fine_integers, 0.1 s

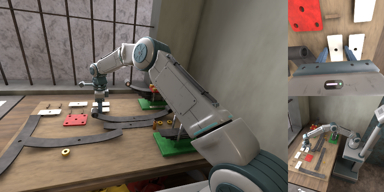R 665 284 32, 0 0 -100, 100 1 0, 56. Base. Camera -32 256 462, 86 -27 -44, -25 -96 11
66478,28426,3226,-22049,-22348,-14,5561,0,0,0

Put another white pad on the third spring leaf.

66475,28432,3211,-22048,-22346,-3,4061,-1,0,2
